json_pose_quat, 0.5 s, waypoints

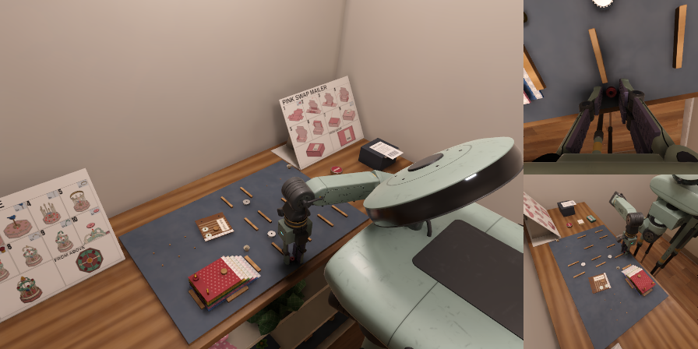R 459 -6 850, 0 0 -100, -22 -97 0, 26. Base. Camera -26 522 1685, 62 -51 -60, -64 -77 1
{"arm": {"position": [0.459, -0.006, 0.850], "rotation": [0.000, 0.994, -0.113, 0.000], "gripper": 0.026}, "base": [0.000, 0.000, 0.000]}

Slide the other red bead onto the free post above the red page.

{"arm": {"position": [0.459, -0.006, 0.848], "rotation": [-0.001, 0.994, -0.113, 0.001], "gripper": 0.012}}
